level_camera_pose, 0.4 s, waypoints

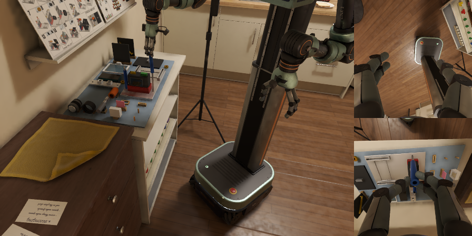R -117 539 1167, -9 100 -1, -20 -3 -98, 7, tips 0 -12 145, 12 13 147, -12 11 146. L 373 535 739, 0 100 0, -61 0 80, 100, tips 0 60 146, 12 -58 147, -12 -58 147. Base. Camera 789, 2 63 77, 100 -2 0
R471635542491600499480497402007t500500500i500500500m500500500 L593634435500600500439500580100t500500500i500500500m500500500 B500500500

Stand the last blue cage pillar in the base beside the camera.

R472649541488599499480497402000t500511495i500488495m500493497 Lt500499500
